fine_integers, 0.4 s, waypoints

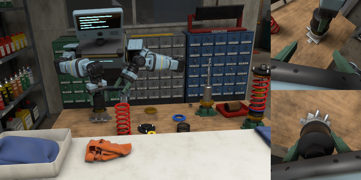R 574 63 122, -1 -1 -100, 68 -73 0, 77. L 489 181 170, 44 -55 -71, -78 -62 0, 97. Base. Camera 1808 442 683, -92 -12 -37, -10 99 -5
57449,6299,12230,29249,11451,-216,7652,48928,18139,16994,23675,-11420,9820,9704,0,0,0

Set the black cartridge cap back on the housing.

57405,6272,11383,29247,11449,-205,6679,48947,18163,16997,23677,-11417,9820,9704,-4,-5,0
